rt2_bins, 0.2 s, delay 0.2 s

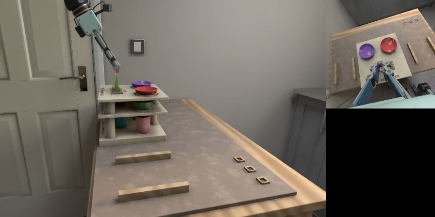R 505 272 286, 50 -4 -87, -7 -100 0, 12. Base. Camera 434 -542 366, 29 91 -30, 95 -30 2

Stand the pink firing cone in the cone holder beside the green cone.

0 128 128 118 128 128 128 240 128 128 128
